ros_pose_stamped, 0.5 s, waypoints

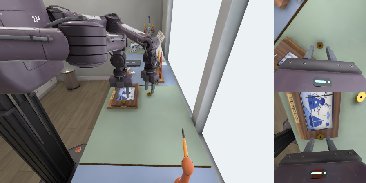R 370 152 81, 0 0 -100, 100 0 0, 43. L 521 271 44, 0 0 -100, 69 -73 0, 43. Base. Camera 494 -423 482, -6 84 -54, 100 5 -4
right_pose: {position: {x: 0.3695, y: 0.1520, z: 0.0806}, orientation: {x: 0.708, y: 0.706, z: -0.001, w: 0.000}}
right_gripper: {position: 0.0427}
left_pose: {position: {x: 0.5208, y: 0.2711, z: 0.0441}, orientation: {x: 0.929, y: 0.369, z: -0.001, w: 0.000}}
left_gripper: {position: 0.0429}
base: {forward: 0.0000, left: 0.0000, turn_left: 0.000}

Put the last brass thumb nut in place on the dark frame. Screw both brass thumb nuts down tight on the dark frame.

right_pose: {position: {x: 0.3700, y: 0.1516, z: 0.0564}, orientation: {x: 0.708, y: 0.706, z: -0.001, w: 0.000}}
left_pose: {position: {x: 0.5193, y: 0.2719, z: 0.0224}, orientation: {x: 0.929, y: 0.369, z: -0.001, w: 0.000}}
base: {forward: -0.0002, left: 0.0002, turn_left: 0.000}
